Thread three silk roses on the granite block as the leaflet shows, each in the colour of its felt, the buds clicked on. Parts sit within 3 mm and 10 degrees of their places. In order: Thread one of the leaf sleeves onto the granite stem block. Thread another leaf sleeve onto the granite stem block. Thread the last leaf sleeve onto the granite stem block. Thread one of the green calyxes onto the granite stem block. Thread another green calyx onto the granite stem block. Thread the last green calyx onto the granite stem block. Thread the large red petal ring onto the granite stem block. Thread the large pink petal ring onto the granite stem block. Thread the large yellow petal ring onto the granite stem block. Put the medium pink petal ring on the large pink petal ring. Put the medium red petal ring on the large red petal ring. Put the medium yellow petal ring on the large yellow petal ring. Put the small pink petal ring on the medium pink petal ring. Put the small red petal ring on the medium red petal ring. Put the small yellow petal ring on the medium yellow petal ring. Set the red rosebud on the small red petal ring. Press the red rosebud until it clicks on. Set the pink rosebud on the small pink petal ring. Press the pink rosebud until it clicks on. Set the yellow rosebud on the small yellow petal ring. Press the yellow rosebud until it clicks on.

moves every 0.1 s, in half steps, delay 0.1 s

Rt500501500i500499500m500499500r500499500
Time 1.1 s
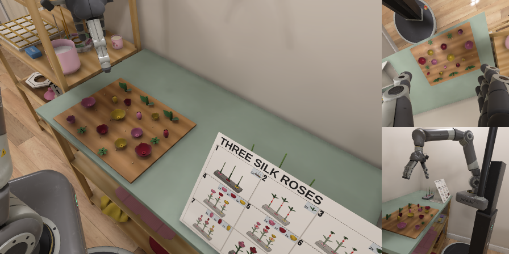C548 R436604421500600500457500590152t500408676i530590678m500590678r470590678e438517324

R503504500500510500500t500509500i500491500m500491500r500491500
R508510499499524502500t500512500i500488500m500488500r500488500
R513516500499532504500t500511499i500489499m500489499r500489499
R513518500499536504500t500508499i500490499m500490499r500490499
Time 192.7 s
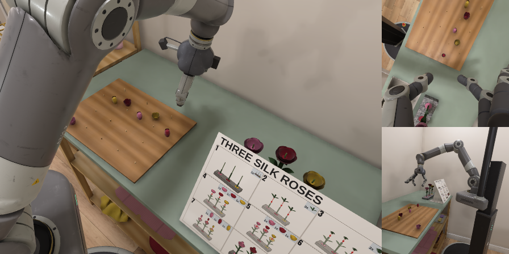C548 R496632408481598507526499596057t500459676i530623659m500539678r470623659e471528321

R405512533
R403516531
R403516529
R403516523
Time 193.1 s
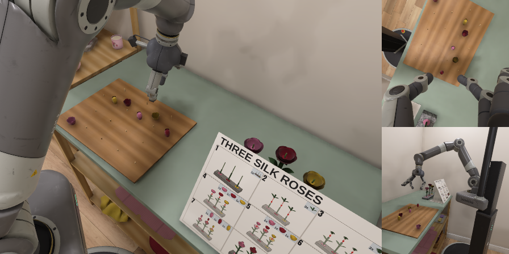C548 R475635416481598507526498596057t500459676i530623659m500539678r470623659e464526324

R401518522
R402520520
R402522517
R402522514
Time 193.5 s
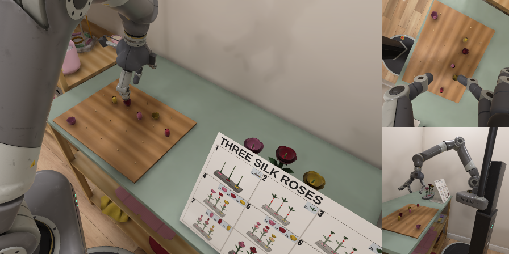C548 R453639420481598507526499596057t500459676i530623659m500539678r470623659e458525329

R402524512
R403526510
R403530507
R402532504
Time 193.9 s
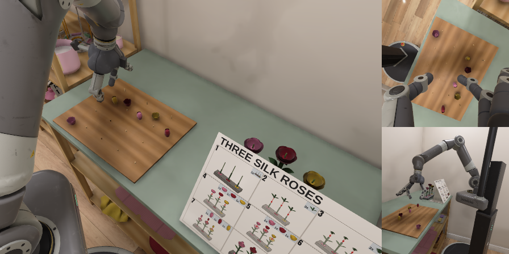C548 R431645423481598507526498596057t500459676i530623659m500539678r470623659e452525335

R403534500
R406540497
R412546497
R421554494
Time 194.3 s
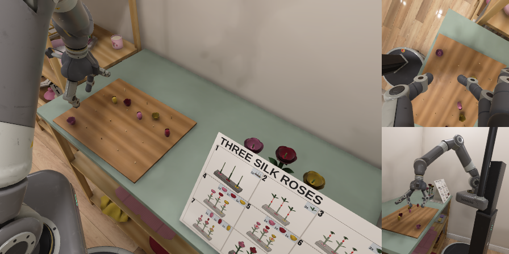C548 R409653423481598507526498596057t500459676i530623659m500539678r470623659e446528342

R435560493
R458556494
R480546496
R494526498
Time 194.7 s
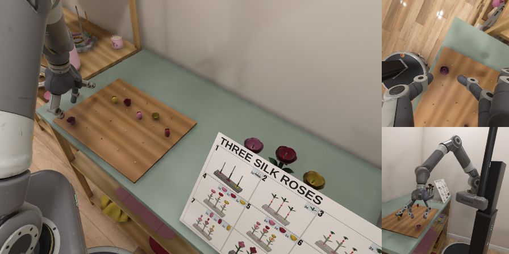C548 R395666422481598507526499597057t500459676i530623659m500539678r470623659e440532350

hold
hold
hold
hold
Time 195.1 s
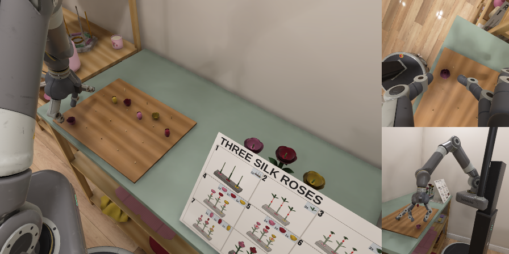C548 R394669422480598507526498597057t500459676i530623659m500539678r470623659e440534352

R500518500t500505500i500502498m500495500r500502498
R500538500
R500542503m500495500
R500534503t500505500m500495500
